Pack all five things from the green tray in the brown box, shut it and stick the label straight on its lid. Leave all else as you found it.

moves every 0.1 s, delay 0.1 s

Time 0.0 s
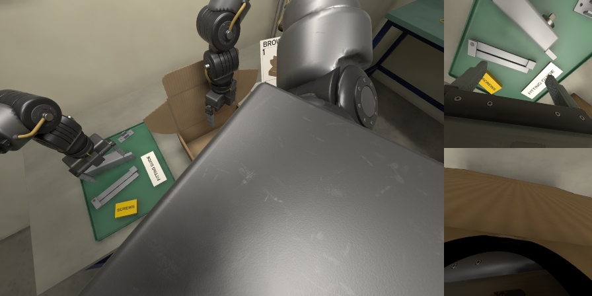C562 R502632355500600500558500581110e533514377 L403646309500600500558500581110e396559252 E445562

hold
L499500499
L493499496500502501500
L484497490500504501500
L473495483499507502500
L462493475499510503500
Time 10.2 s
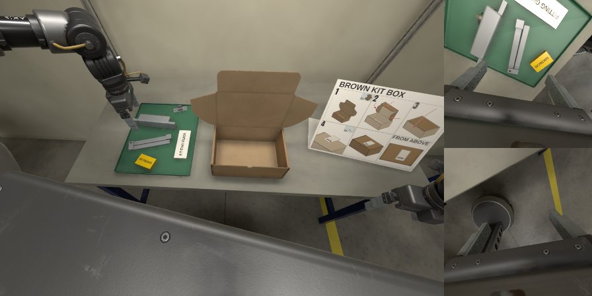C559 R620631276500600500597500476110e650514248 L422629361500600500522500402110e380537325 E514559

R517496491499500502500
R517497490500500503500
R516497488500500504500
R514499487500499504500
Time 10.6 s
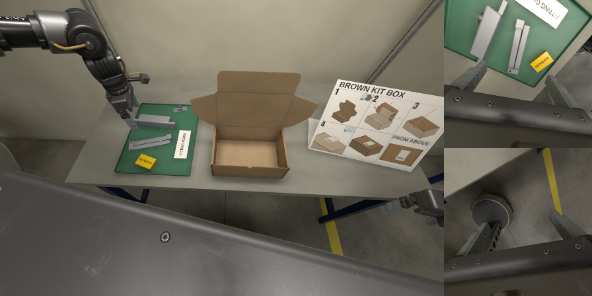C559 R629630272497600500597503476110e653514237 L422629361500600500522500402110e380537324 E514559

R512500487501498506500
R509502488501498507500
R505504488502497509500e506518468
R500507489502496510500e507524468
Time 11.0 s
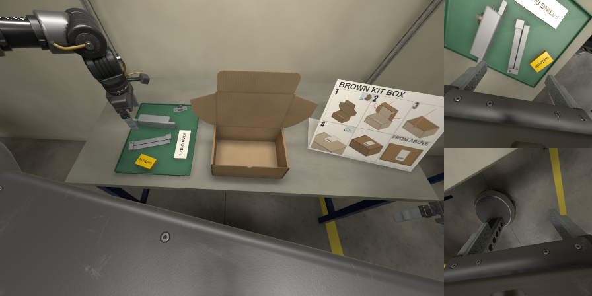C559 R633630267488599501597512478110e656518223 L422629361500600500522500402110e380537325 E514559

R496509491503495512500e506529471
R491510494504493513500e506531473
R487511498506492514500e505534477
R482512501507491515500e504537482
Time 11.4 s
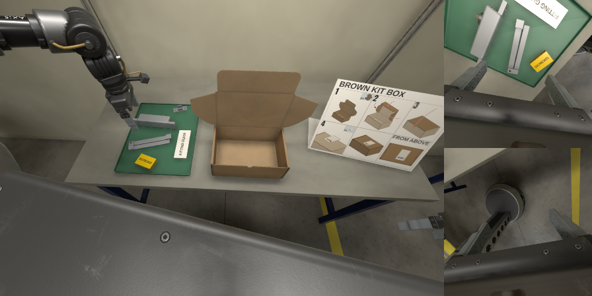C559 R632633263471596504595529487110e658529210 L422628361500600500522500402110e379536325 E514559

R478512505508490517500e503541488
R475511511509489517500e504543494
R474511516510489516500e502544502
R474510520510489515500e501542508
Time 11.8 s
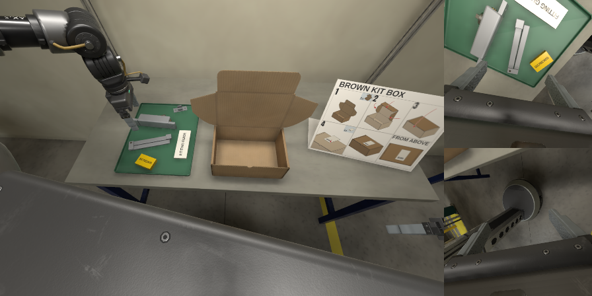C559 R623638265448585509586551505110e660546205 L422629361500600500522500402110e380537325 E514559

R474509525511490514500e500540514
R474507530511490513500e499537521
R475506531510489512500e498534529
R476503534510489511500e497529534
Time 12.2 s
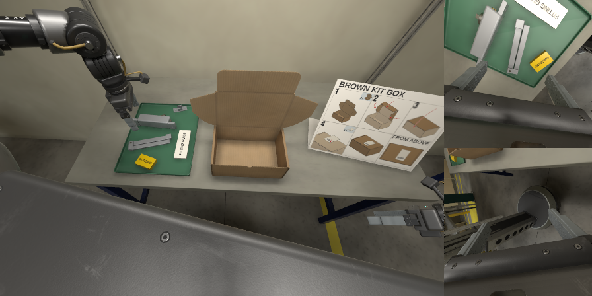C559 R612642275430571511571565527110e659563211 L422628361500600500522500402110e380536325 E514559

R476501536510489509500e496523538
R476498537510488508500e495518543
R477494538510486506500e493512547
R479491538510486505500e492505549
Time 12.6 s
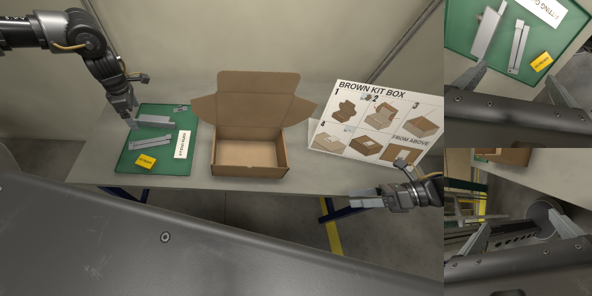C559 R602642290419558508554569548110e658574227 L422629361500600500522500402110e379537325 E514559

R480488538510486504500e491498551
R482486537510486502500e490491551
R484482537510486500500e488486550
R488479536510486498500e486480548
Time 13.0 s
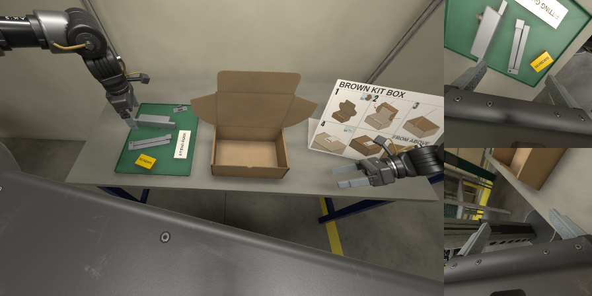C559 R594638306415553498538563567110e654574248 L422629361500600500522500402110e380537325 E514559

R491477534510486497500e485474546
R494475533509487496500e483469543
R497472533509488495500e482465541
R499470532510489493500e482463535
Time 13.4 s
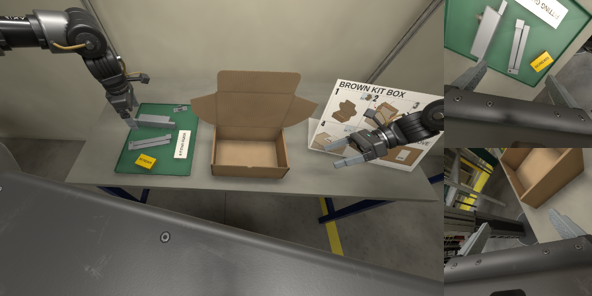C559 R590628321418557489525552582110e648563268 L422629361500600500522500402110e380536325 E514559

R502469530510490492500e481459529
R504466528509491492500
R506463527509492492500
R507463525509492491500
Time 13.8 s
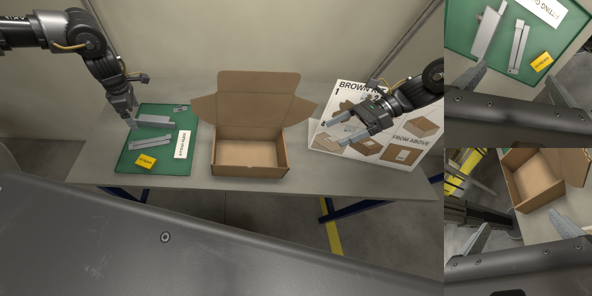C559 R591615334427567486516537591110e640546281 L422629361500600500522500402110e380537325 E514559

R509462523509493491500e478458515
R509461521508494491500e480458510
R509460519508495491500e479461508
R509462516508496491500e480464505
